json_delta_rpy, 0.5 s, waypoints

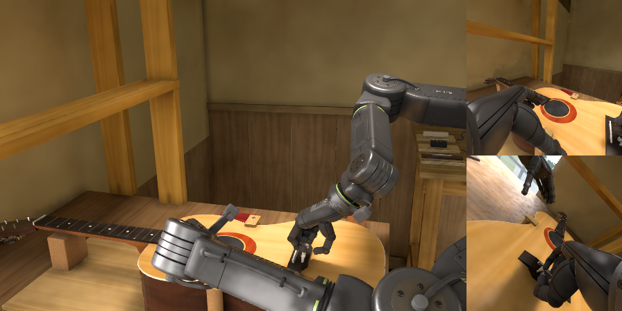R 462 142 1015, 5 1 -100, 100 8 5, 4, tips 15 27 90, 15 51 91, 5 36 63, -8 34 56, -17 33 50. L 597 270 1076, -25 -68 -68, -87 48 -16, 81, tips 13 10 103, 18 -89 104, 3 -90 105, -11 -90 102, -24 -88 86. Base. Camera 279 904 1479, 38 -87 -32, -92 -39 -4

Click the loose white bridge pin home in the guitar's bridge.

{"right": {"position": {"x": 4.0, "y": -1.4, "z": -14.3}, "rotation": {"roll": -0.1, "pitch": 0.1, "yaw": 0.0}, "thumb": {"thumb_x": -0.1, "thumb_y": -1.1, "thumb_z": 0.1}, "index": {"index_x": -0.9, "index_y": 1.8, "index_z": 1.3}, "middle": {"middle_x": 0.1, "middle_y": 0.1, "middle_z": -0.8}, "ring": {"ring_x": 0.0, "ring_y": -0.1, "ring_z": 0.2}, "little": {"little_x": 0.0, "little_y": 0.0, "little_z": -0.4}}, "left": {"position": {"x": 0.4, "y": 0.2, "z": -0.4}}, "base": {"forward": -0.2, "left": 0.0, "turn_left": 0.0}}
